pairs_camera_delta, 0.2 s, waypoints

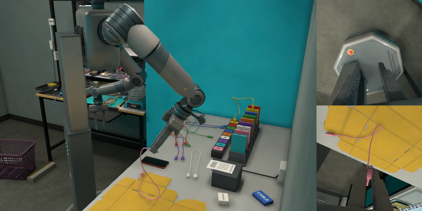R -17 163 1119, -55 77 32, -5 35 -94, 12. L -412 158 2088, 6 99 12, 97 -9 24, 40. Base. Camera 1605, 0 -94 -35

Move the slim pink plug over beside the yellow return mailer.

R: position x=+6 y=+71 z=-4 rotation rx=-0.2 ry=-7.2 rz=-10.8 grip=-12 | base forward=+0 left=+0 turn_left=+0.0
